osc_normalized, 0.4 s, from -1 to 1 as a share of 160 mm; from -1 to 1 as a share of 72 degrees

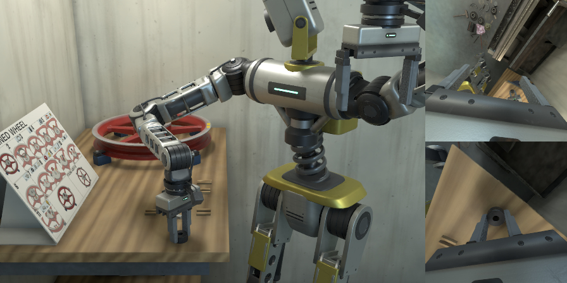R 390 -106 17, 0 0 -100, 100 8 0, 35. L 340 350 433, 0 0 -100, 89 -46 0, 110. Base. Camera 1047 701 616, -66 -68 -32, -72 70 -1

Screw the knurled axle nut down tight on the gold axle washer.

[-0.014, -0.087, 0.194, 0.000, 0.000, 0.014, 0.98, 0.000, 0.000, 0.000, 0.000, 0.000, 0.000, -1.00, 0.000, 0.000, 0.000]
